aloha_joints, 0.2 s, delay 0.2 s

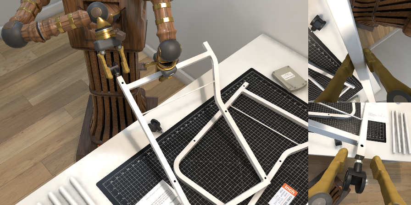R joints 88 9 105 113 55 90 62, 437 94 1023, 56 33 -76, 58 -81 8, 48. L joints 144 -7 -12 101 17 -70 106, 396 247 977, -39 -11 -91, -75 -53 39, 13. Torso joints 350. Camera 1299 253 1878, -65 -2 -76, -5 100 1
[2.517, -0.121, -0.210, 1.755, 0.296, -1.213, 1.844, 0.13, 1.537, 0.161, 1.826, 1.980, 0.951, 1.577, 1.078, 0.48, 0.350]

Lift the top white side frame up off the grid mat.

[2.519, -0.121, -0.212, 1.755, 0.299, -1.217, 1.849, 0.00, 1.491, 0.183, 1.902, 1.930, 1.057, 1.546, 1.144, 0.45, 0.350]
